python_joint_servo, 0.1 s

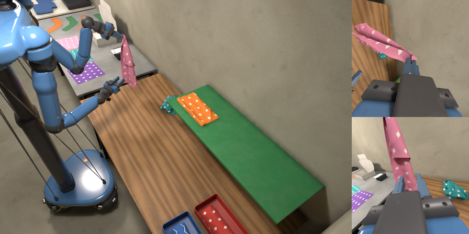R joints -25 -18 107 97 -7 -97, 486 5 310, 85 53 0, 53 -85 0, 33. L joints -15 24 137 -9 -106 88, 571 117 552, 82 -6 -57, 56 -14 82, 2. Torso joints 845. Base. Camera 82 -1344 1348, 38 59 -72, 85 -52 2
right.servo_j([-0.438, -0.315, 1.871, 1.693, -0.123, -1.693])
right.gripper.move(0.033)
left.servo_j([-0.267, 0.417, 2.391, -0.161, -1.850, 1.543])
left.gripper.move(0.002)
torso.move(0.845)
base.move(0.000, 0.000, 0.000)

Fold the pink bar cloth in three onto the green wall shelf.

left.servo_j([-0.267, 0.417, 2.392, -0.161, -1.850, 1.544])
left.gripper.move(0.000)
